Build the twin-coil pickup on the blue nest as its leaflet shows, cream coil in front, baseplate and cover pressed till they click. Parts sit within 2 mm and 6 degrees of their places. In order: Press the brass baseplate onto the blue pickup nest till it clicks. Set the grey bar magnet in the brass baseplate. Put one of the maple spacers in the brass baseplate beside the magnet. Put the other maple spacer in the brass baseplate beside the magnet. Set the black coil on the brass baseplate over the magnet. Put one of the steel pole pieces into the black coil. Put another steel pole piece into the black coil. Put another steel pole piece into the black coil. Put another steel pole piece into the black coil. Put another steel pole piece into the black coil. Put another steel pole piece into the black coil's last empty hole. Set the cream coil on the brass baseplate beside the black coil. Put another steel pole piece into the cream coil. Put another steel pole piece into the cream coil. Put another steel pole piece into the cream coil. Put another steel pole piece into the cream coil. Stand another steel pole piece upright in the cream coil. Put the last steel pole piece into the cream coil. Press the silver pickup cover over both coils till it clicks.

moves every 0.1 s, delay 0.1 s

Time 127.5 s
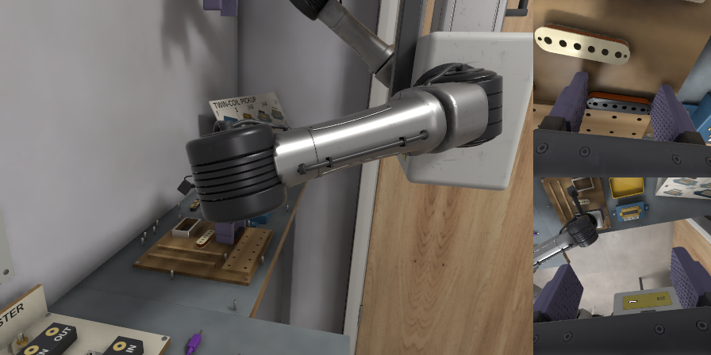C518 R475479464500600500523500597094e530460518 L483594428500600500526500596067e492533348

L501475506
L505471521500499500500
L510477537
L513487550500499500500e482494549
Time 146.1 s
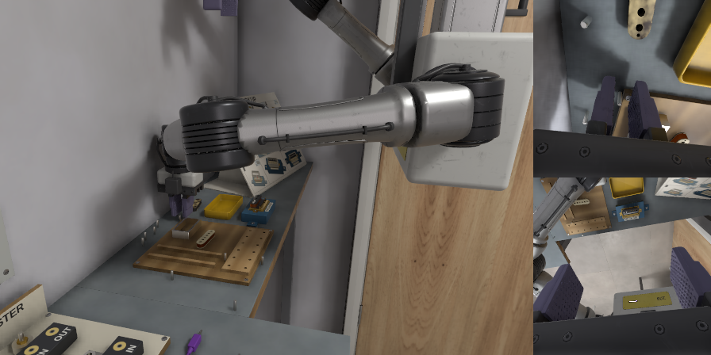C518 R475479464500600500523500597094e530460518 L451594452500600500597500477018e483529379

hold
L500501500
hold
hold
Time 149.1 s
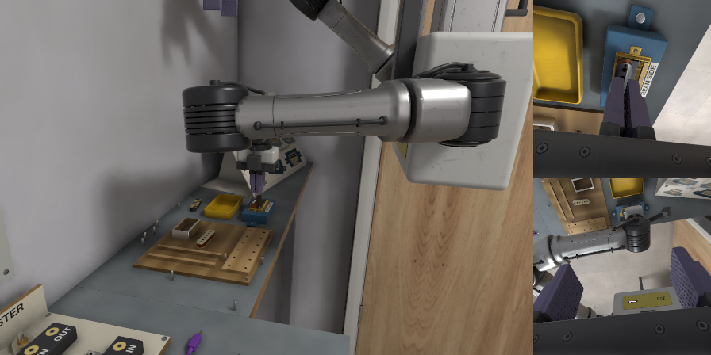C518 R475479464500600500523500597094e530460518 L496583466500600500597500476003e482524386

hold
L500501499
L500502499
L500504500
L500505500
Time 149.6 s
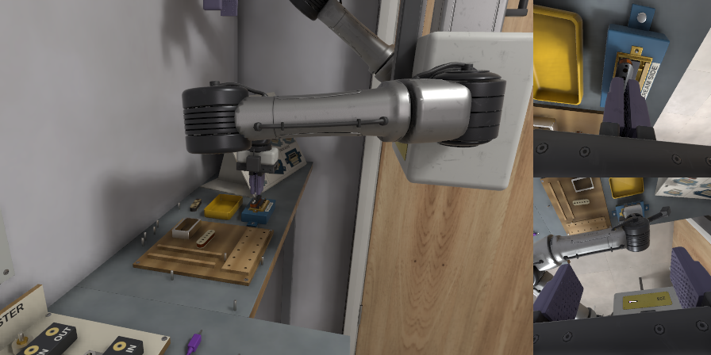C518 R475479464500600500523500597094e530460518 L496583466500600500597500476003e482525386

L500504500
hold
hold
hold
L500504500
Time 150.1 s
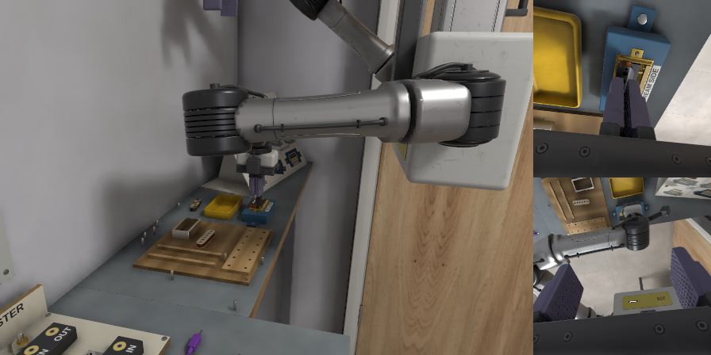C518 R475479464500600500523500597094e530460518 L496585466500600500597500476003e482526386

L500507500500500501510
L500506500
L500503500
hold
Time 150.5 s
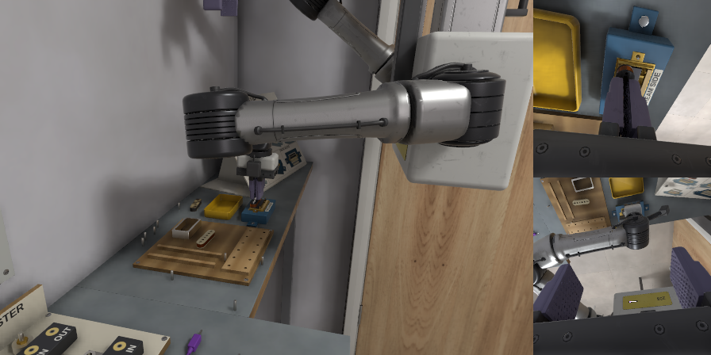C518 R475479464500600500523500597094e530460518 L496587466499600500597501476008e482527386

hold
hold
L499495492
L496490482500500500505
L492491467
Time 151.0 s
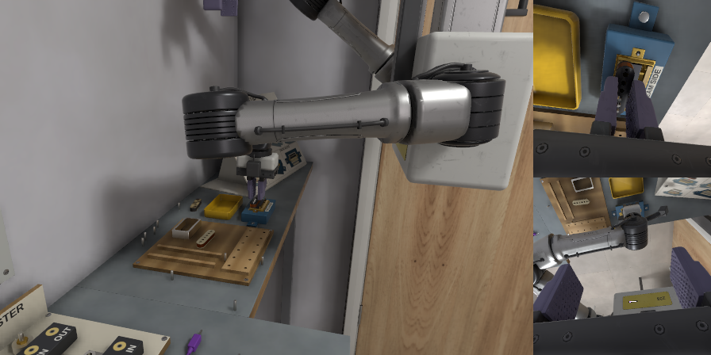C518 R475479464500600500523500597094e530460518 L496586464499600500597501476013e482526385

L490497455
L489500448
L489500447e512495447
L488500448499500499500e515494447
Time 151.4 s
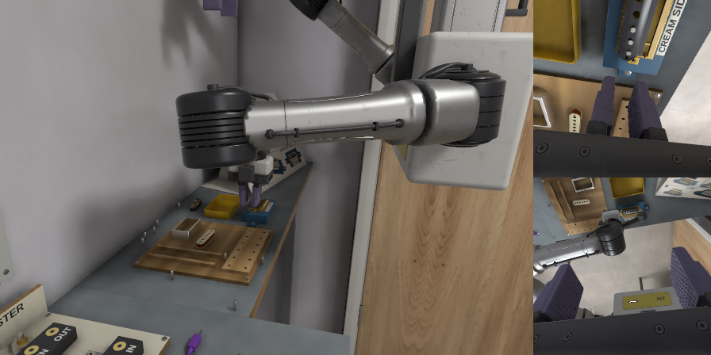C518 R475479464500600500523500597094e530460518 L492584445499600500597501476018e484525368

Re500500499 L488500449e518494449
L489501449e521496449
L489501449e524497450
L489499449e526495454
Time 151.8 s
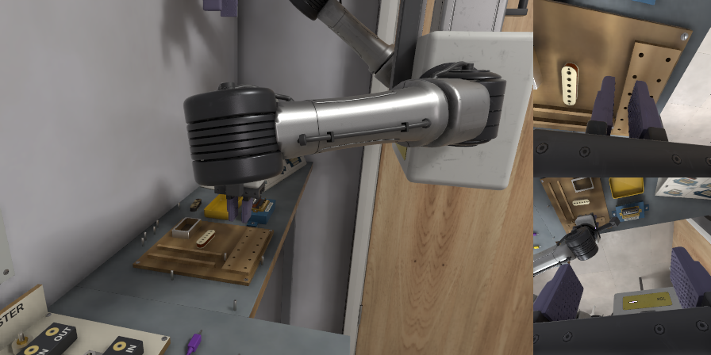C518 R475479464500600500523500597094e530460518 L487584424500600500597500476018e491523347

L489502451e527496458
L492507463
L495513477
L497511490
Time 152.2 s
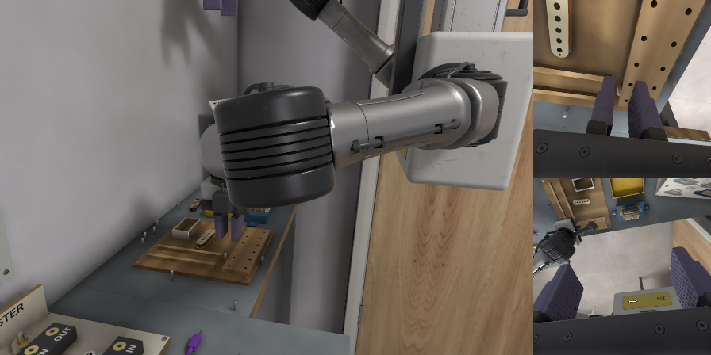C518 R475479464500600500523500597094e530460518 L484586406500600500597500476018e502521330

hold
hold
L500500501
hold
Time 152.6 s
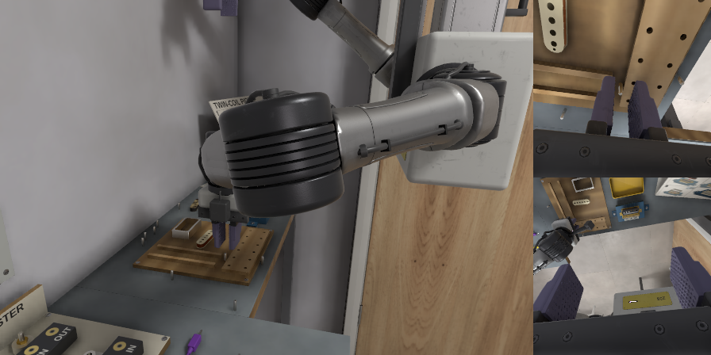C518 R475479464500600500523500597094e530460518 L483588405500600500597500476018e503522328

hold
hold
L500500501
hold
hold
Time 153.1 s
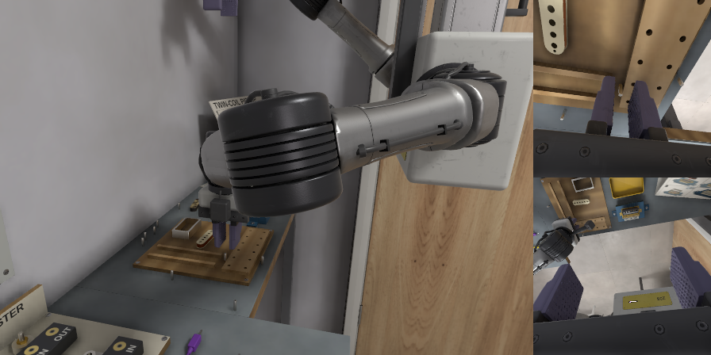C518 R475479464500600500523500597094e530460518 L483588405500600500597500476018e503523328

hold
L501505499
L501509500
L500510500
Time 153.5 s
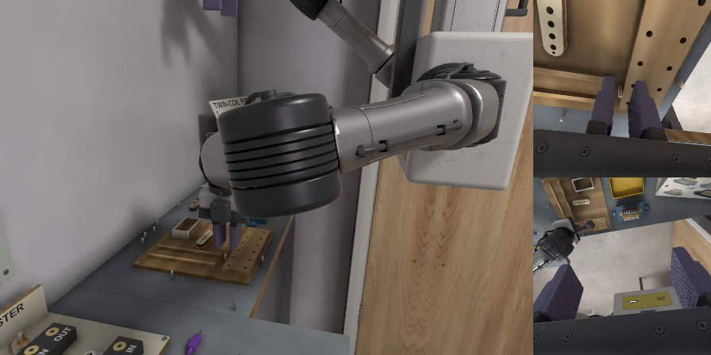C518 R475479464500600500523500597094e530460518 L483589405500600500597500476018e503523329

L500507500
L500504499
hold
hold
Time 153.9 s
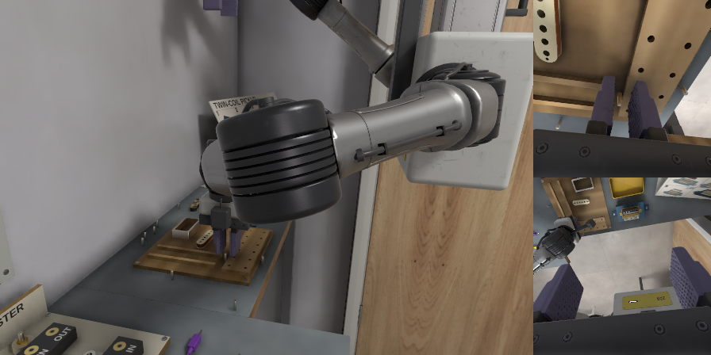C518 R475479464500600500523500597094e530460518 L483592405500600500597500476018e503524329

L500500500500500500482
hold
L500501500
hold
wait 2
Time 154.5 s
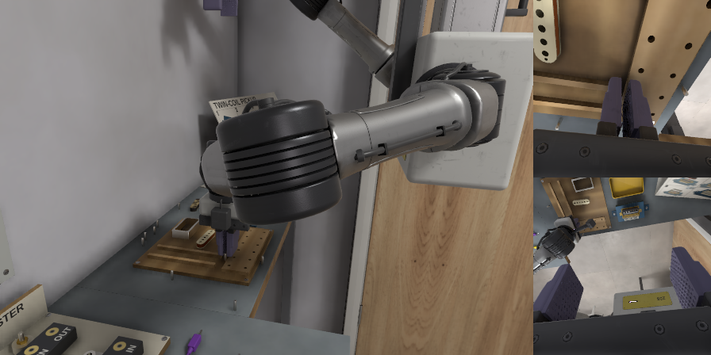C518 R475479464500600500523500597094e530460518 L483592405500600500597500476004e503525329

hold
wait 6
L500500499
hold
hold
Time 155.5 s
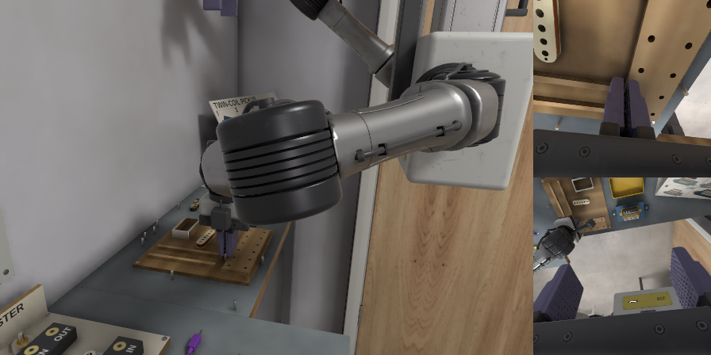C518 R475479464500600500523500597094e530460518 L483592405500600500597500476003e503524329

hold
L500486502
L501472507
L504468523
L509474539e477489531
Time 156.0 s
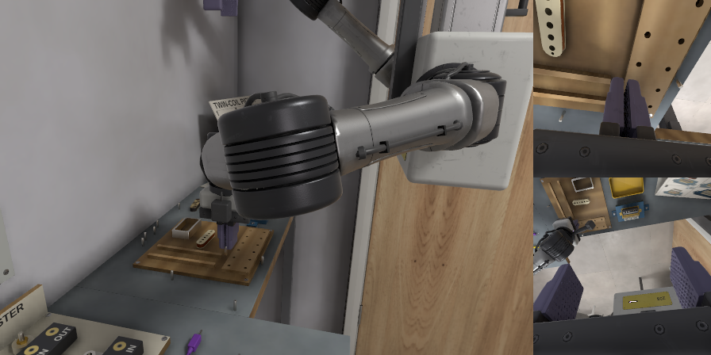C518 R475479464500600500523500597094e530460518 L484587406500600500597500477003e503522329

L512485552e471492544
L512494556
L513499558
L513501558
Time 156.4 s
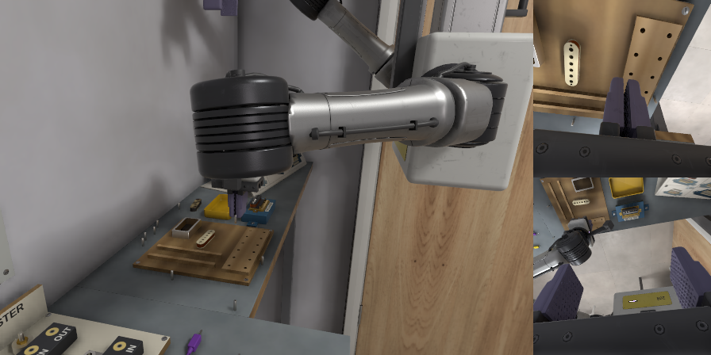C518 R475478464500600500523500597094e530460518 L487579425500600499597500477003e492519345

L513500558
L513500558e484500559
Re500500500 L513500558
L512501555
